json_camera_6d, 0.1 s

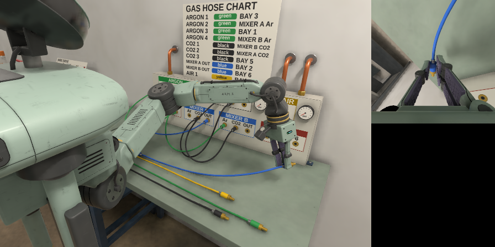R 324 126 743, 27 91 31, -31 -22 92, 15. Base. Camera 519, -1 -91 -41
{"arm": {"position": [0.324, 0.126, 0.743], "rotation": [-0.912, 0.343, -0.224, -0.311, -0.224, 0.924], "gripper": 0.015}, "base": [0.000, 0.000, 0.000]}

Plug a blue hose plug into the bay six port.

{"arm": {"position": [0.347, 0.104, 0.778], "rotation": [-0.770, 0.444, -0.457, -0.558, -0.122, 0.821], "gripper": 0.000}, "base": [0.000, 0.000, 0.000]}
